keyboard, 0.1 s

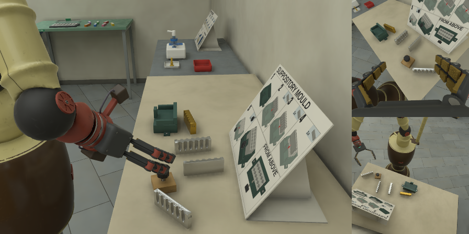R -77 362 564, 42 65 63, 77 11 -63, 132. Base. Camera 1426, -1 45 90, 100 2 0

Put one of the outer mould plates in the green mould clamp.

> d9 f18 s4 k4 e1 j2
